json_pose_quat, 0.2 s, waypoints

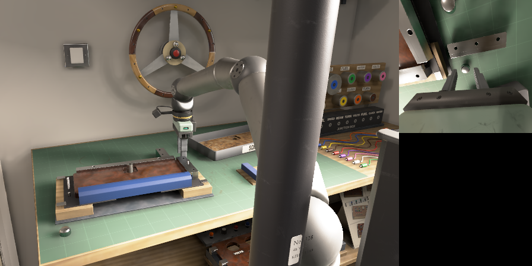R 705 -82 889, 1 0 -100, 98 -20 1, 39. Base. Camera -287 352 1333, 84 -43 -32, -44 -90 2
{"arm": {"position": [0.705, -0.082, 0.889], "rotation": [0.001, 0.774, 0.633, 0.003], "gripper": 0.039}, "base": [0.000, 0.000, 0.000]}

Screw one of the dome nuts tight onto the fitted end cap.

{"arm": {"position": [0.705, -0.082, 0.882], "rotation": [0.001, 0.775, 0.632, 0.004]}}
